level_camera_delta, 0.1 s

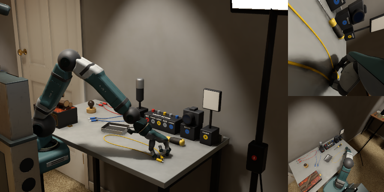R 85 669 1286, 17 88 -43, 93 0 37, 1, tips 18 34 106, 19 57 108, 6 44 65. Camera 669, 0 28 96, 100 -1 0

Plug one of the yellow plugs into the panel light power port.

R500499500499499500499t500505498i500494497m500500499
